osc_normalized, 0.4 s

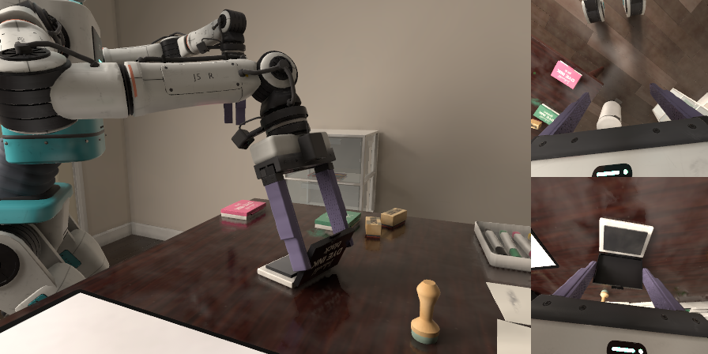R 466 -593 48, 18 -34 -92, 89 47 0, 97. L 484 -20 213, 0 0 -100, 0 100 0, 128. Camera 235 -1011 242, 32 93 -19, 95 -33 0

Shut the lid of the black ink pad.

[-0.041, 0.082, 0.022, -0.503, -0.261, -0.006, -0.46, 0.000, -0.001, 0.000, 0.000, 0.000, 0.000, -1.00]
